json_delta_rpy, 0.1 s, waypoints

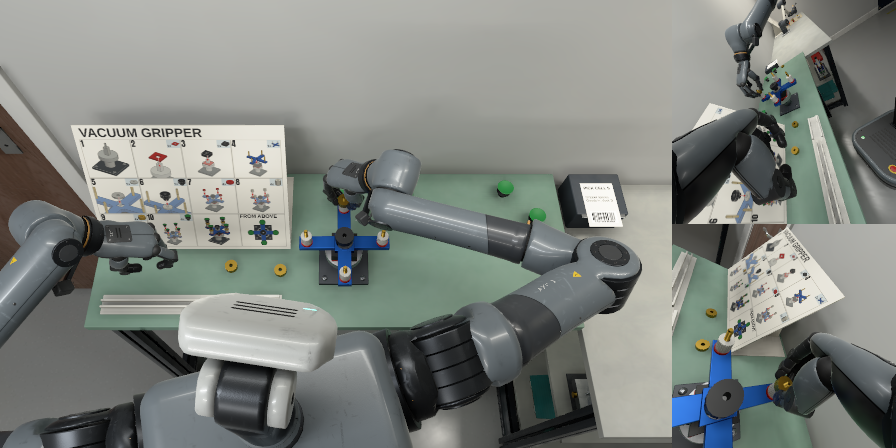R 490 -202 150, 1 -1 -100, 80 60 0, 16, tips 13 28 123, 25 59 125, 6 63 125, -13 40 61. L 417 185 207, -1 0 -100, -9 100 0, 13, tips 17 -26 108, 26 -67 109, 6 -44 75, -13 -41 66. Camera -39 -46 1141, 43 -12 -89, -25 -97 0

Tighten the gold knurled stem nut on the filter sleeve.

{"right": {"position": {"x": 2.3, "y": -0.1, "z": -0.3}, "rotation": {"roll": 0.3, "pitch": -0.1, "yaw": -27.8}, "grip": 0.00, "thumb": {"thumb_x": 9.0, "thumb_y": 32.9, "thumb_z": -14.0}, "index": {"index_x": -0.9, "index_y": -15.0, "index_z": -6.2}, "middle": {"middle_x": 0.0, "middle_y": -19.9, "middle_z": -9.9}, "ring": {"ring_x": 0.0, "ring_y": 0.5, "ring_z": -2.7}}, "left": {"position": {"x": 0.5, "y": -0.3, "z": -1.0}, "rotation": {"roll": 0.1, "pitch": 0.0, "yaw": 0.0}, "thumb": {"thumb_x": -0.1, "thumb_y": 0.0, "thumb_z": 0.0}, "index": {"index_x": -0.3, "index_y": -0.1, "index_z": 0.4}, "middle": {"middle_x": 0.0, "middle_y": 0.4, "middle_z": -0.6}, "ring": {"ring_x": -0.2, "ring_y": 0.0, "ring_z": -0.5}}}
